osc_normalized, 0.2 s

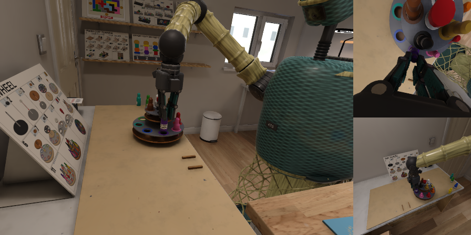R 664 -43 1029, 0 0 -100, -100 -8 0, 16. Camera 883 577 1282, -36 -86 -38, -93 35 9

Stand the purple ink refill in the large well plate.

[0.001, -0.001, -0.033, 0.000, 0.000, 0.000, 0.84]
